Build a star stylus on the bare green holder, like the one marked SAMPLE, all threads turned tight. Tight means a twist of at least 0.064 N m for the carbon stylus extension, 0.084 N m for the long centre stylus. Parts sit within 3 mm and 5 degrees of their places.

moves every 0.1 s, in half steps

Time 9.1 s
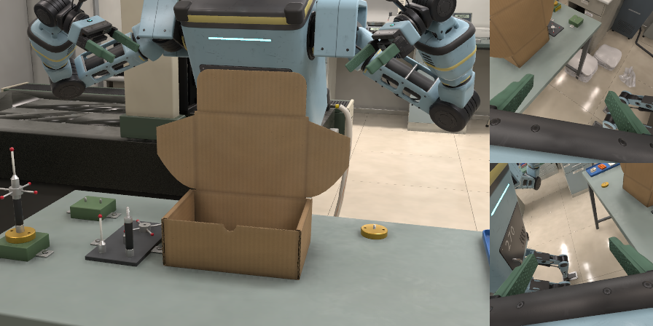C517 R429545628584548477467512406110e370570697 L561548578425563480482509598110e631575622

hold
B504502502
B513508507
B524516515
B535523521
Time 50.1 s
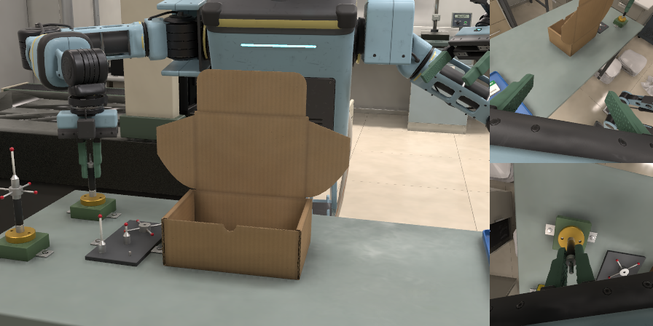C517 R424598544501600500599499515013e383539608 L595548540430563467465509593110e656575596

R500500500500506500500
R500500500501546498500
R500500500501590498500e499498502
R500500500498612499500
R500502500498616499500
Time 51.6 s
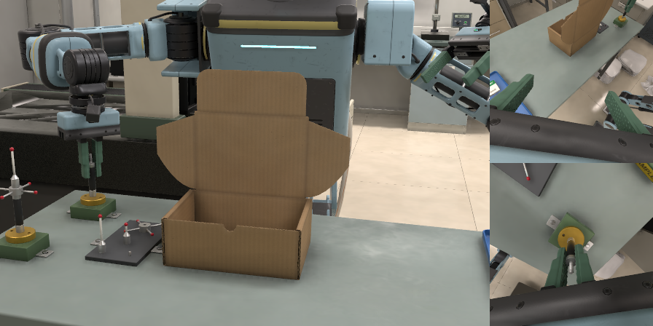C517 R424598544500600500411500454013e383540609 L595548540430563467465509593110e656575596

R500502497497612500500
R500502497496612499500e500498500
R498502499496612499500
R500502500498612499500
R500502500498612499500
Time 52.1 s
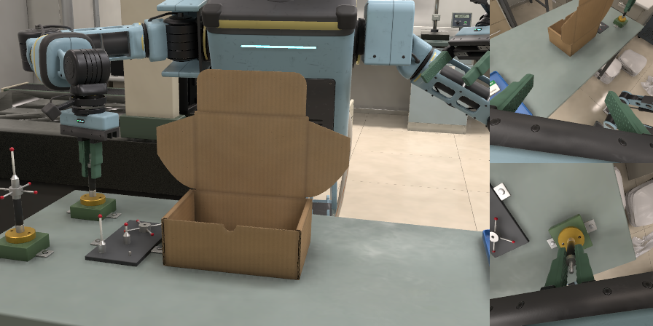C517 R424598544499600500416499555013e383540609 L595548540430563467465509593110e656575596

R501502498498614499500e502496494
R501502498498618499500
R501502498498618499500
R500504500498618499500
R500504500498618499500
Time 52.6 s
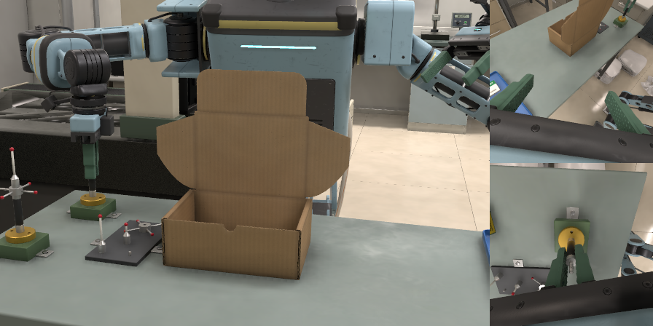C517 R424598544499600501511499599013e383541608 L595548540430563467465509593110e656575596

R500504500500604497500
R500504500498558499500
R500502500500518500500
hold
hold
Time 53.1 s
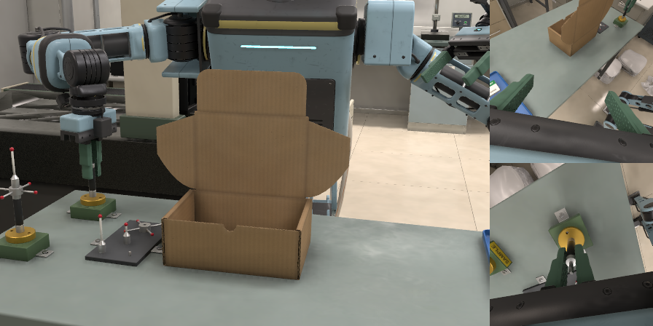C517 R424598544499600501547499588013e383542608 L595548540430563467465509593110e656575596

R500502500500500500510
R500502500500500500508e499492502
hold
hold
R500500500500486500500
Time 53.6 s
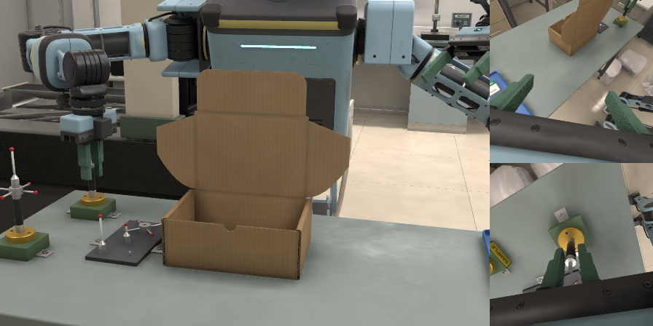C517 R424598544499600501546499589021e383540607 L595548540430563467465509593110e656575596

R500500500500444500500
R500500500501406498500
R500498500501392498500
R500498500500388497500
R500500500498386499500e498494506
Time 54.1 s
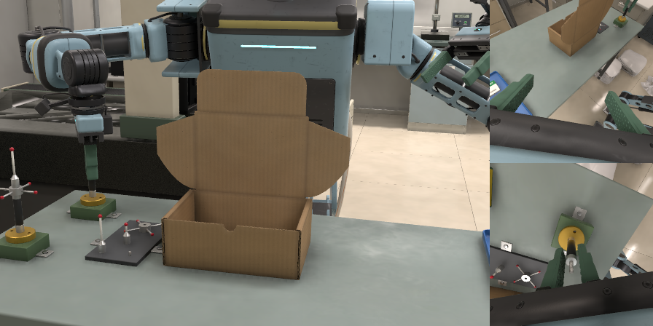C517 R424598544501600501459499591021e383541608 L595548540430563467465509593110e656575596

R500500500500384500500
R500500500500382500500
R500502500500382500500
R498500499499382502500
R500500500499382502500e499494502
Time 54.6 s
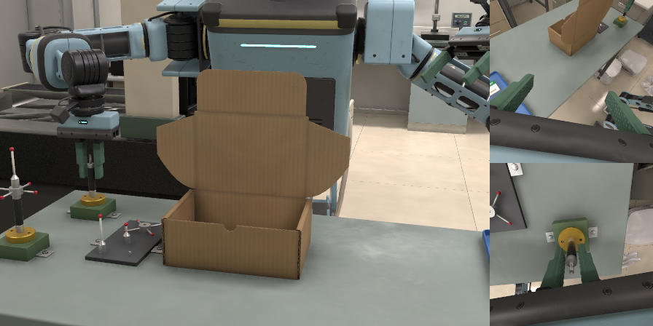C517 R424598544501600501400501504021e383541608 L595548540430563467465509593110e656575596

R500500500500382500500
R500498500500384500500
R500500500500384500500
R500500500500382500500e501494496
R500500500500384500500
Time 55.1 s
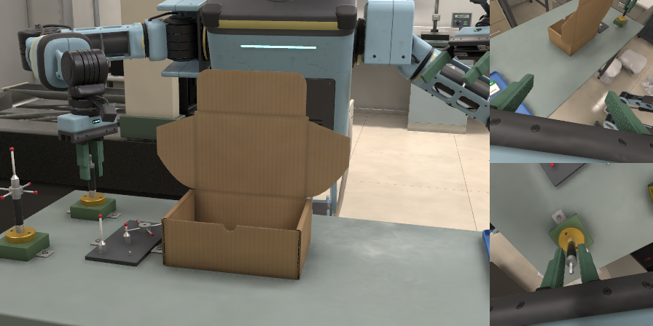C517 R424598544501600501451501413021e383540608 L595548540430563467465509593110e656575596

R500500500500382500500
R500500500500382500500
R500500500502382501500
R500500500500382500500e501494498
R500500500500382500500
